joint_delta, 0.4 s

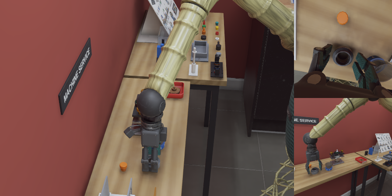R joints 133 -7 43 95 -36 -51 64, 670 189 33, 0 -2 -100, -5 -100 2, 72. Torso joints 498. Camera 585 1256 1002, 8 -83 -56, -100 -9 -1

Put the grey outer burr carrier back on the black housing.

R493499499502491507507500
